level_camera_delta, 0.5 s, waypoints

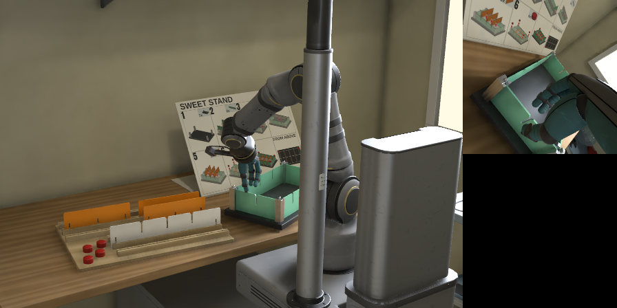R 49 637 1726, 3 100 7, 44 -7 90, 27, tips 12 19 104, 18 59 106, 4 58 105. Base. Camera 1597, 0 30 95, 100 0 0

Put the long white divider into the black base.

R347492407494426500499t500501500i500500500m500499500 B500500500
